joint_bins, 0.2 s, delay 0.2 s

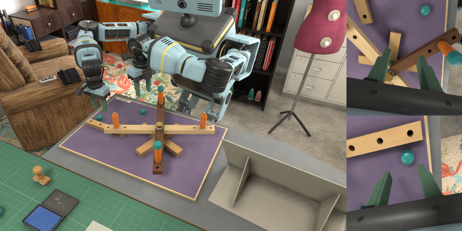R joints 125 37 -102 96 -84 83 46, 530 -186 76, 0 0 -100, 21 -98 0, 45. L joints 128 14 -83 99 103 -98 -13, 433 5 196, 0 0 -100, -99 16 0, 45. Torso joints 410. Base. Camera 1098 658 798, -63 -47 -62, -60 80 1

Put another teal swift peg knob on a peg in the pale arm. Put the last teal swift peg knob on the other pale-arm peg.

128 128 128 128 128 128 128 104 114 115 117 131 112 139 128 103 128 128 128 128
